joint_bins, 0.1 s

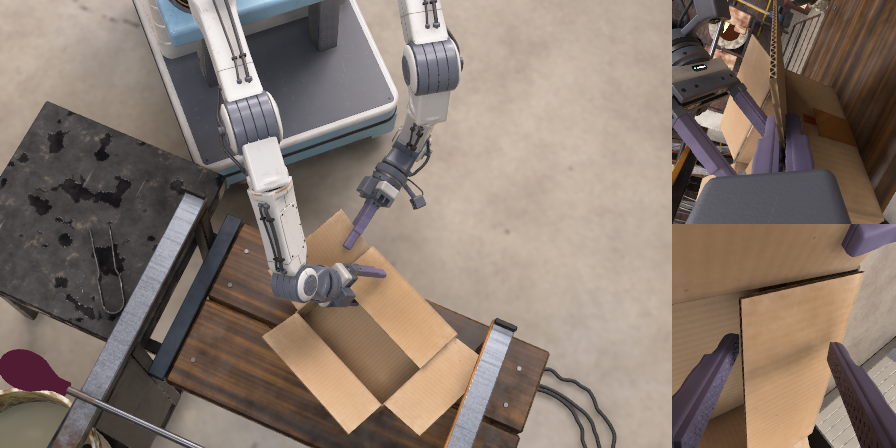R joints 3 88 47 49 55 -52, 849 -66 78, 5 61 -79, -29 77 57, 71. L joints -10 94 90 -43 -85 -64, 753 -68 92, 58 -80 -15, -47 -18 -87, 2. Torso joints 601. Camera 1232 -369 1802, -29 16 -94, 37 93 5

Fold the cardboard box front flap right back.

127 124 131 127 129 128 204 128 128 128 128 128 128 0 128
